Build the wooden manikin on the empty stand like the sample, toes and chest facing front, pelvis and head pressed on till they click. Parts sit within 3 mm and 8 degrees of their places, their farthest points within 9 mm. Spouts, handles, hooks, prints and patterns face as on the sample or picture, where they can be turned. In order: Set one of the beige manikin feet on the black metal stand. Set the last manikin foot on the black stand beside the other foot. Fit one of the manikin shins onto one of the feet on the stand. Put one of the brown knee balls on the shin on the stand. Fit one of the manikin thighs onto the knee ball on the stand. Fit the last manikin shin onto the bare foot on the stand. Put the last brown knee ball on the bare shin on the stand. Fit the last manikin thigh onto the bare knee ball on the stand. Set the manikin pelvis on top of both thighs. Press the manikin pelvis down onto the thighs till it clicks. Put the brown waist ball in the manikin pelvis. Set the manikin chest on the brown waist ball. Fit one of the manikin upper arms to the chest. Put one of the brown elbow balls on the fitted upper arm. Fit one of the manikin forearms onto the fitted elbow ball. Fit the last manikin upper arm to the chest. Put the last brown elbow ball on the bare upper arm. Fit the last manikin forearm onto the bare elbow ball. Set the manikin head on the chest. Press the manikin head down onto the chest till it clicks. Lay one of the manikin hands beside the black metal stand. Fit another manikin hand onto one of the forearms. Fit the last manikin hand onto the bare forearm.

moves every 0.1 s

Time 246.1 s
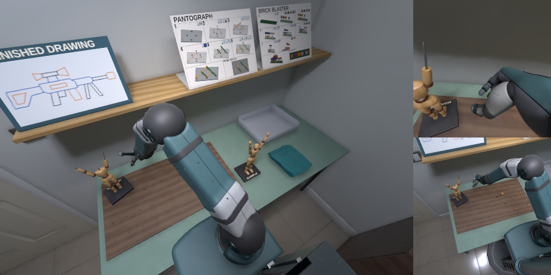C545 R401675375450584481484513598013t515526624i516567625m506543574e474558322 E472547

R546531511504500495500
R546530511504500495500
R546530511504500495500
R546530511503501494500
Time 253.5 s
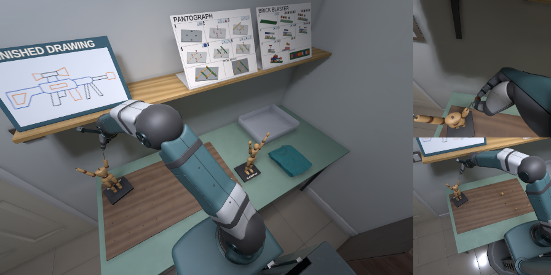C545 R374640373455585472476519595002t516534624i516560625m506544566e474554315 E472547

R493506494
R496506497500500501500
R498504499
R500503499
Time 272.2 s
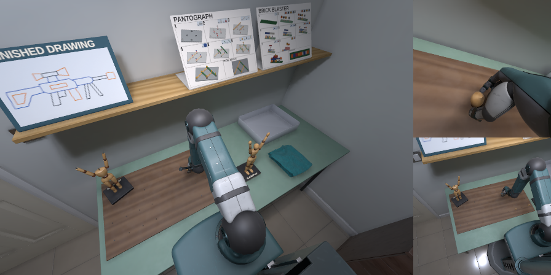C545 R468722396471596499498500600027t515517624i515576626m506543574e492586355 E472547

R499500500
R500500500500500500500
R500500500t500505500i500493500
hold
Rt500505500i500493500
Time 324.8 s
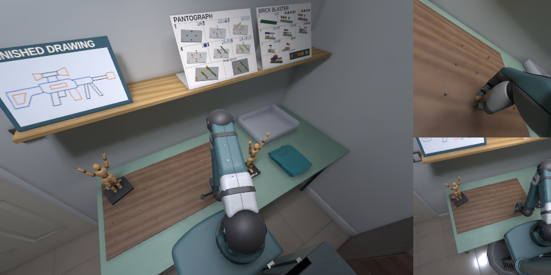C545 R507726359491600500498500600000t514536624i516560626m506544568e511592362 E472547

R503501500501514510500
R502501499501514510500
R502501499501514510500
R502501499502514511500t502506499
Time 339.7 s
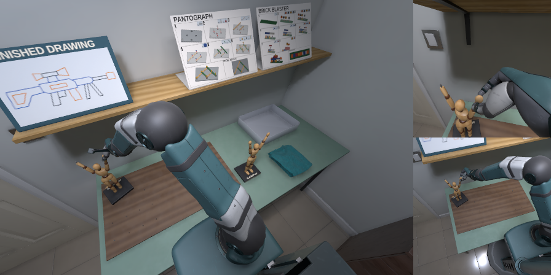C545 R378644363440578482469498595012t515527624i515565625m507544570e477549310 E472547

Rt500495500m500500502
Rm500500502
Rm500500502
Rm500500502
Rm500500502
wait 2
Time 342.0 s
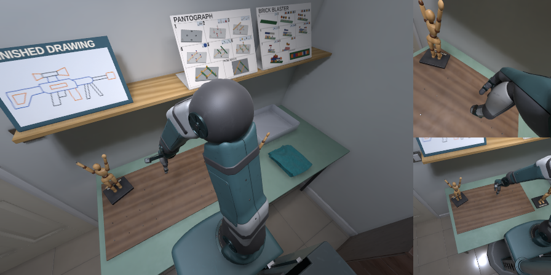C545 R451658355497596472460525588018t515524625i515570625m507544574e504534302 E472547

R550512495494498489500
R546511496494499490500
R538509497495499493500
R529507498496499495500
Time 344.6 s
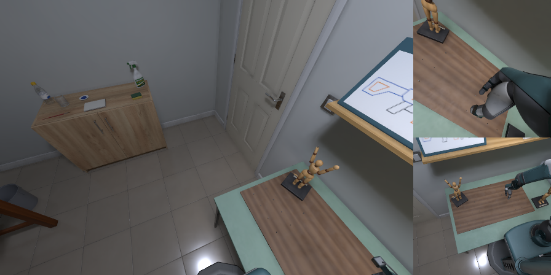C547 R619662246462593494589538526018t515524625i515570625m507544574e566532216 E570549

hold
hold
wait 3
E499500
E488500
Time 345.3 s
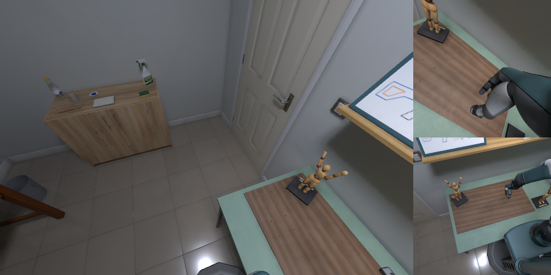C547 R619662242462593495590538523018t515524625i515570625m507544574e566532214 E572549

E468500
E442500
E414500
E387500
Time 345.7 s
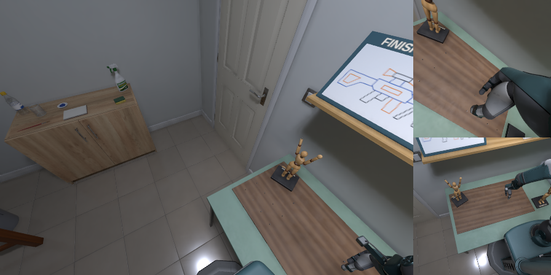C547 R617662260463593490585538536018t515524625i515570625m507544574e568532224 E563549

E364500
E346500
E333500
E327500
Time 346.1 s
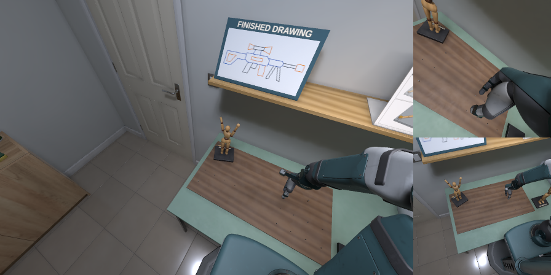C547 R575662328478593469544538581018t515524625i515570625m507544574e560532269 E525549

E326500
E332500
E343500
E360500
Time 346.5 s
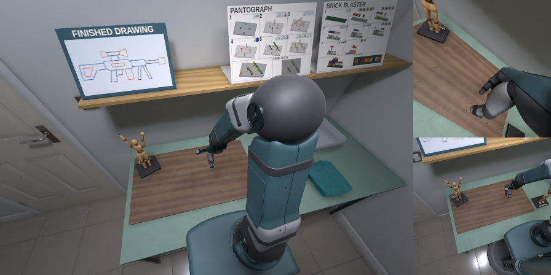C547 R494662356504593462479538590018t515524625i515570625m507544574e521532301 E483549

E382500
E408500
E437500
hold
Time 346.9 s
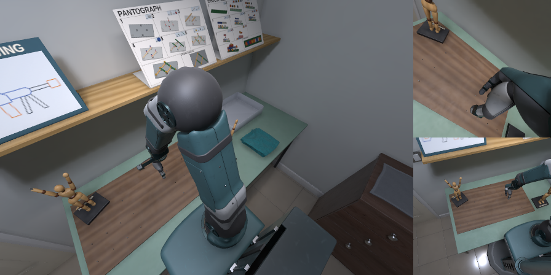C547 R445662343519593467444538574018t515524625i515570625m507544574e493532304 E459549

hold
hold
hold
hold
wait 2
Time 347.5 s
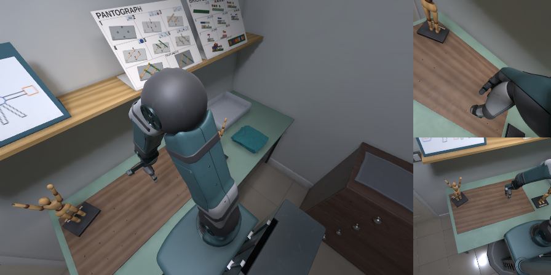C547 R436662338521593469438538569018t515524625i515570625m507544574e487532304 E454549

B499500502
B495500511
B488500526
R501499498 B481499542
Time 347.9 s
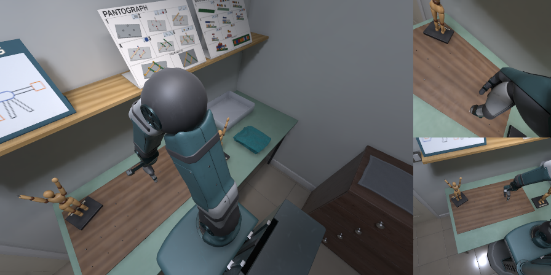C547 R437662338521592468438538569018t515524625i515570625m507544574e487532304 E454549

B475499555
B471498563
R500500500 B468498569
R500500500500499500500 B467498573
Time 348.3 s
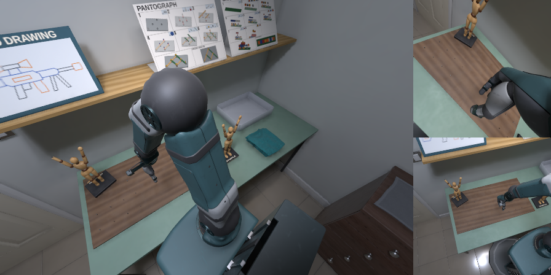C547 R436662338521592469438538569018t515524625i515570625m507544574e486532305 E454549

B467498572
R500500500 B468498569
B471498562
B476499552
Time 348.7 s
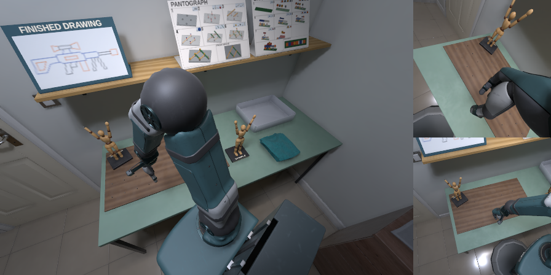C547 R436662338522593469438538569018t515524625i515570625m507544574e486532305 E454549

B483499538
B489499524
R500500502 B496499510
R500500501500501500500 B499500505
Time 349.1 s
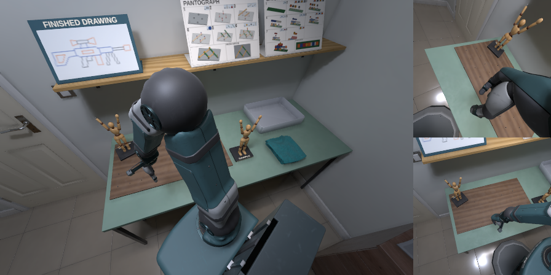C547 R436662338522593469438538569018t515524625i515570625m507544574e487532304 E454549

B501500510
B500500521
B500500529
B500500537
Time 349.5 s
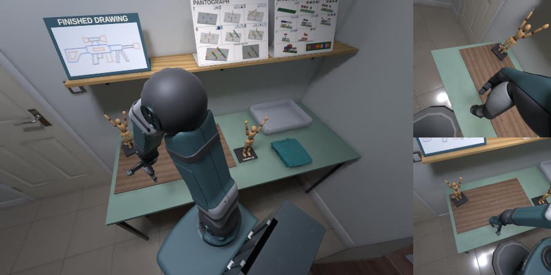C547 R436662338521593469438538569018t515524625i515570625m507544574e487532304 E454549

R500500500 B500500543
B500500550
B500500556
B500500562
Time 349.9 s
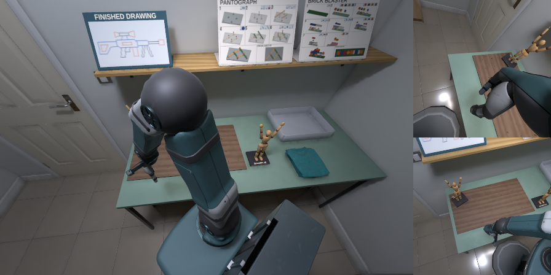C547 R436662338521593469438538569018t515524625i515570625m507544574e487532304 E454549

B500500568
B500500573
R500500499 B500500576
R499500499500499500500 B500500579
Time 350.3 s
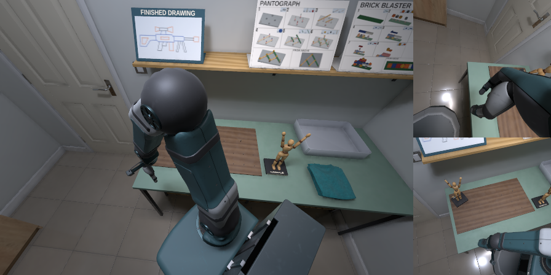C547 R436662338521593469438538569018t515524625i515570625m507544574e487532303 E454549

B500500582
R500500500500500500500 B500500584
B500500585
B500500585
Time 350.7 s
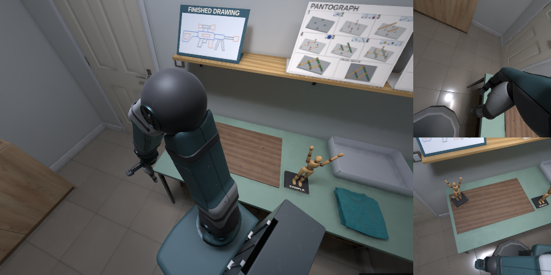C547 R436662338522593469438538569018t515524625i515570625m507544574e488532304 E454549

B500500585
B500500583
B500500581
B500500578
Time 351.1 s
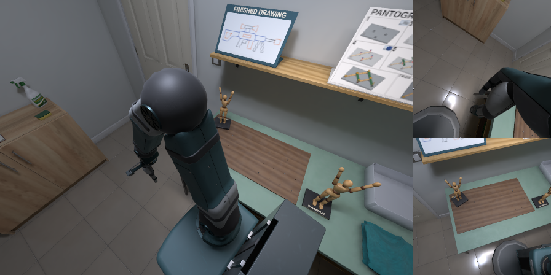C547 R436662338522593469438538569018t515524625i515570625m507544574e488532304 E454549

B500500574
B500500570
B500500565
B500499560
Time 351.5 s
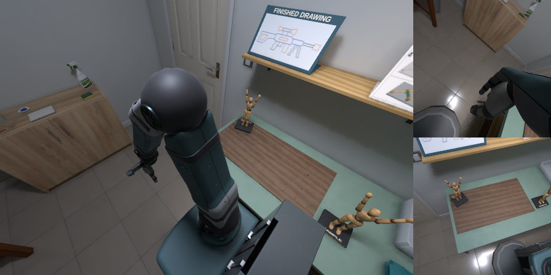C547 R436662338522593469438538569018t515524625i515570625m507544574e487532304 E454549

B500499553
B500499547
B500499540
R500500501 B500499532
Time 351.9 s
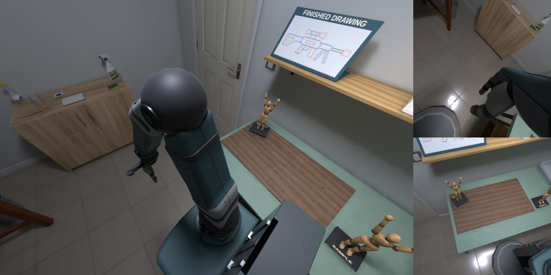C547 R436662338522593469438538569018t515524625i515570625m507544574e487532304 E454549

B500499524
B500499516
R501500500 B500499508
B503499502
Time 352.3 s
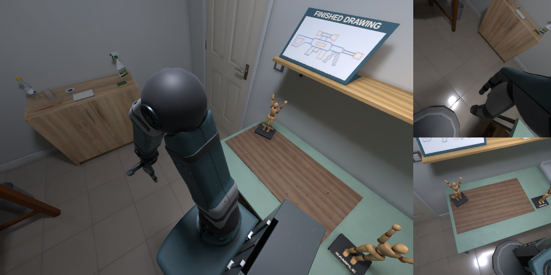C547 R436662338522593469438538569018t515524625i515570625m507544574e487532304 E454549

B509499500
B517499500
B525500502
B533500504
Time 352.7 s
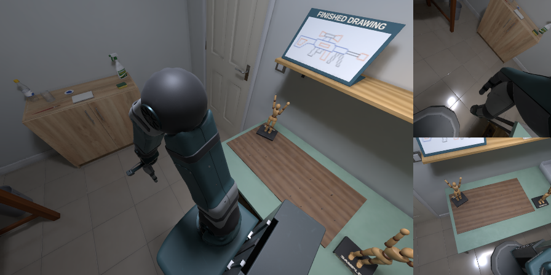C547 R436662338521593469438538569018t515524625i515570625m507544574e488532302 E454549

B541500505
B548500504
B554500504
B559500503
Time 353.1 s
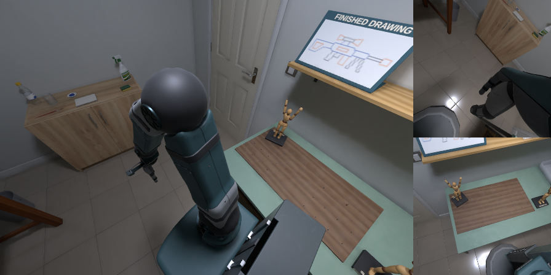C547 R436662338521593469438538569018t515524625i515570625m507544574e489532301 E454549

B564500503
B567501503
B570501503
B572501501
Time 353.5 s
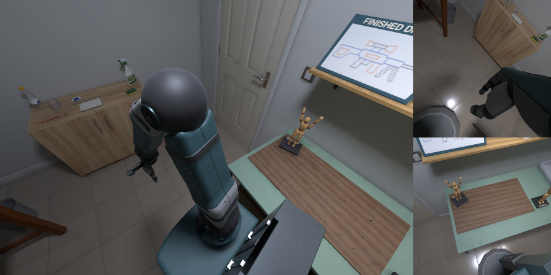C547 R436662338522593469438538569018t515524625i515570625m507544574e490532301 E454549

B572501500
B572501500
B570500499
B567500498
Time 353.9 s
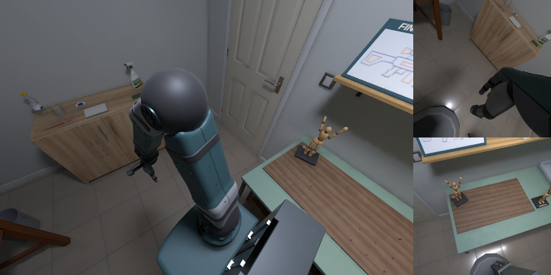C547 R437662338522593469438538569018t515524625i515570625m507544574e490532301 E454549

B564500499
B560501500
B554500500
B547500498
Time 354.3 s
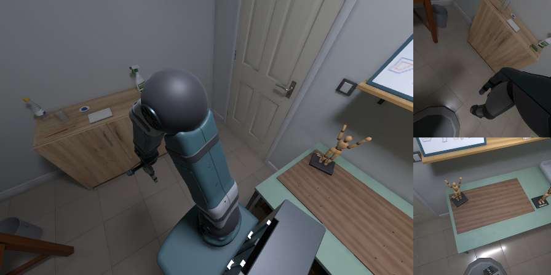C547 R437662338522592469438538569018t515524625i515570625m507544574e489532301 E454549

B541500499
B534500500
B526500500
B517500500
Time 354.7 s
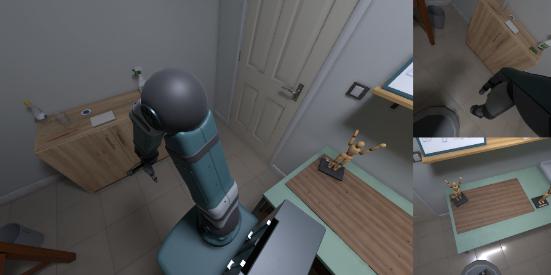C547 R437662338522592469438538569018t515524625i515570625m507544574e488532302 E454549

B509500500
B503500497
B504500493
B508500487
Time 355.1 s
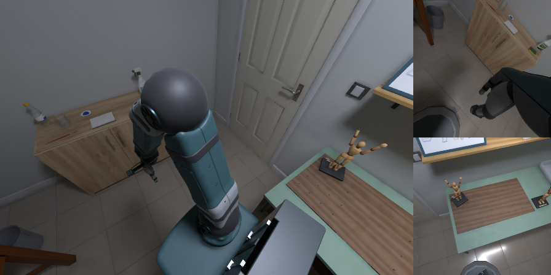C547 R436662338522593469438538569018t515524625i515570625m507544574e486532304 E454549

B513500481
B517500475
R500500501 B521500469
B524500463
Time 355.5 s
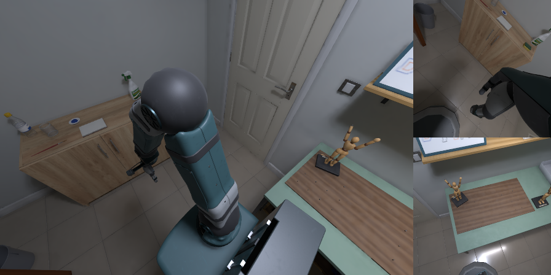C547 R436662339522593469438538569018t515524625i515570625m507544574e487532303 E454549

B528499458
R500500501500501500500 B532499452
B536499448
B539498444
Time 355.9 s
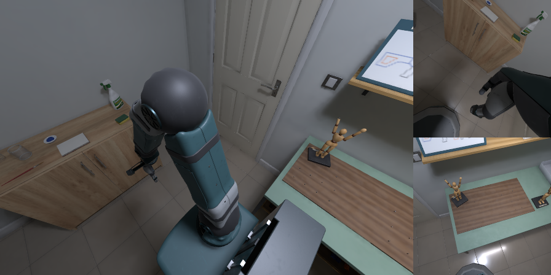C547 R436662339521593469439538569018t515524625i515570625m507544574e488532302 E454549

B542498438
B545497434
B548497431
B550497427
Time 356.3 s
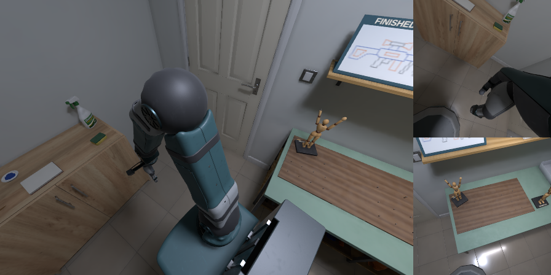C547 R437662339521593469439538569018t515524625i515570625m507544574e488532301 E454549

B552496425
R501500501 B554496421
B556496420
B557496418
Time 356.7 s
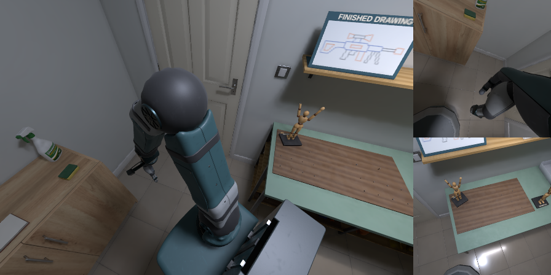C547 R437662339521593469439538569018t515524625i515570625m507544574e488532301 E454549

B558495415
B559495414
B559495415
B560495415
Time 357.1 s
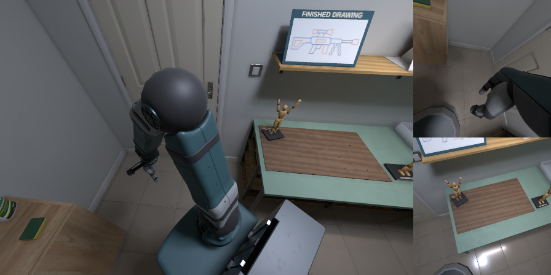C547 R437662339521593469439538569018t515524625i515570625m507544574e487532304 E454549

B559495415
B559495415
B558495416
B558495417
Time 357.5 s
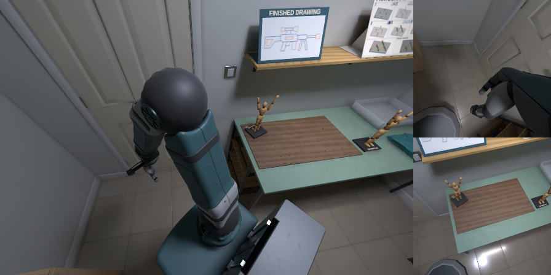C547 R437662339521593469439538569018t515524625i515570625m507544574e488532301 E454549

B556495420
B554495422
B552495426
B551496429
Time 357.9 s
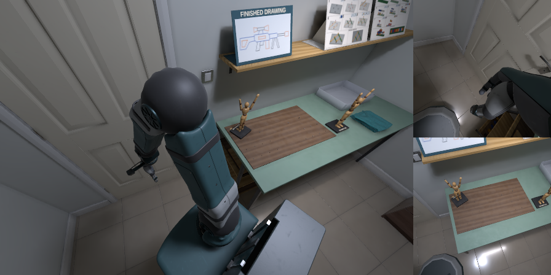C547 R437662339521593469439538569018t515524625i515570625m507544574e488532301 E454549

B548496433
B545496435
B542496440
B539497446
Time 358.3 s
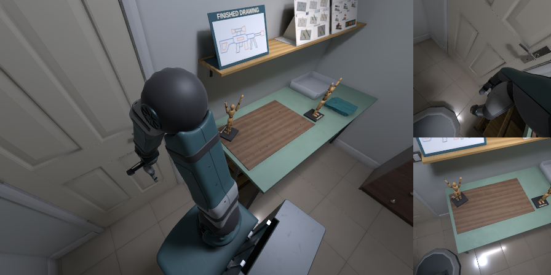C547 R437662339521593469439538569018t515524625i515570625m507544574e488532301 E454549

B536497452
B533498457
R501499499 B529498462
B525498468
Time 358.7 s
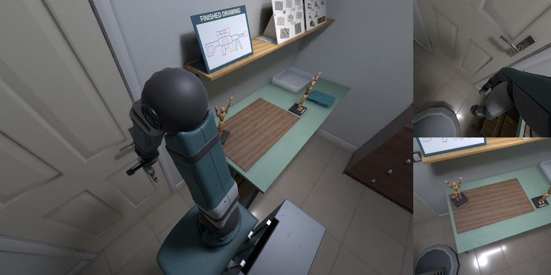C547 R437662338521593468439538569018t515524625i515570625m507544574e488532302 E454549

B521499474
B517499480
R500500499 B513499484
B509499488
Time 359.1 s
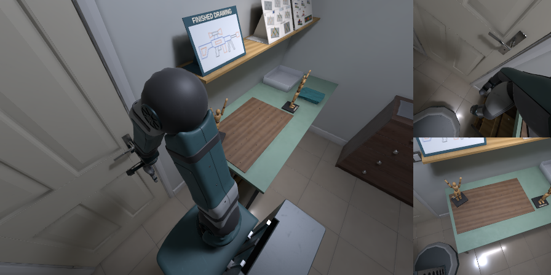C547 R437662338521593468439538569018t515524625i515570625m507544574e487532303 E454549

B505499494
hold
hold
R500500500
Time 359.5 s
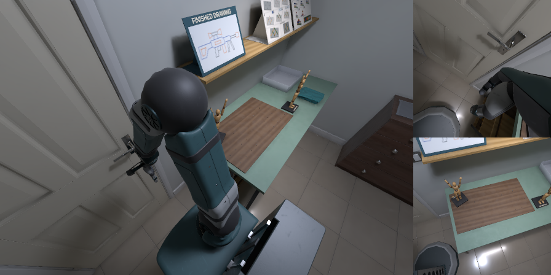C547 R437662338521593469439538569018t515524625i515570625m507544574e487532304 E454549

hold
hold
hold
hold
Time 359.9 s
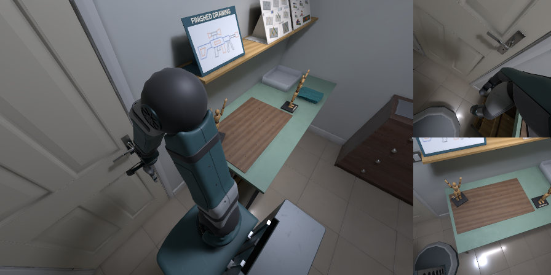C547 R436662338521593469439538569018t515524625i515570625m507544574e487532304 E454549

hold
R507502508500503500500 B500500500
R516503517500507500500
R525505528501512501500
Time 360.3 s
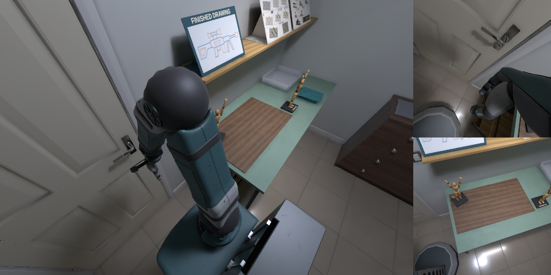C547 R441663343519593467444537574018t515524625i515570625m507544574e487533305 E454549

R532506535501515501500
R540507537501517500500
R544508538501517500500
R548508536501518500500
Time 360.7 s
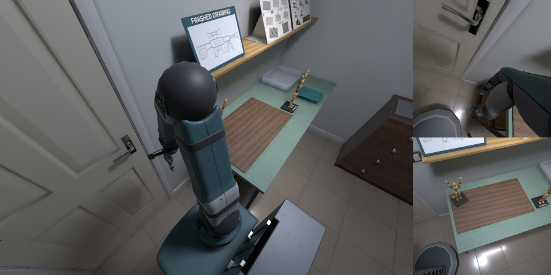C547 R456666358509593465463536586018t515524625i515570625m507544574e491533311 E454549

R551508533501518500500
R554508529501518500500
R556509526502518500500
R558508522502518500500
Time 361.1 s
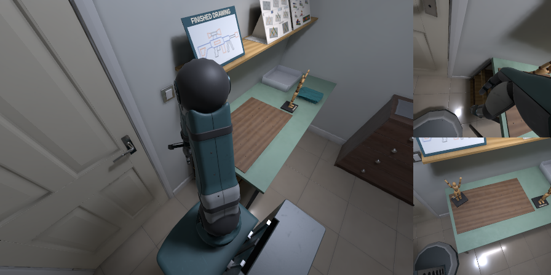C547 R474669368500594465484535592018t515524625i515570625m507544574e497535318 E454549

R559508519501518500500
R560508514501518500500
R561508510501518500500
R561508506502518500500
